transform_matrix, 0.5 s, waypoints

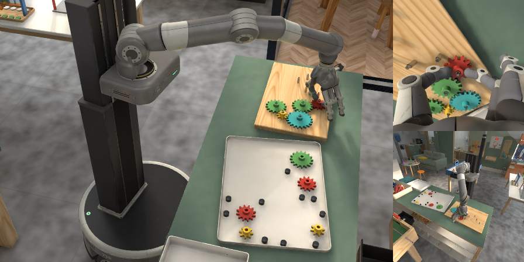R 671 417 38, 3 -2 -100, 85 -52 4, 25, tips 0 -26 158, 30 99 175, 0 23 160, -30 95 176. Base. Camera 950 -1252 1350, -34 66 -67, 89 46 0
matrix: 0.519 0.854 0.033 0.671 0.855 -0.519 -0.021 0.417 -0.001 0.039 -0.999 0.038; gripper: 0.025; thumb: 0.000 -0.026 0.158; index: 0.030 0.099 0.175; middle: 0.000 0.023 0.160; ring: -0.030 0.095 0.176
base: 0.000 0.000 0.000

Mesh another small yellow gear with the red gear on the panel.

matrix: 0.519 0.854 0.033 0.671 0.855 -0.518 -0.022 0.411 -0.001 0.039 -0.999 0.071; gripper: 0.028; index: 0.030 0.123 0.158; middle: 0.000 0.024 0.160; ring: -0.030 0.122 0.159
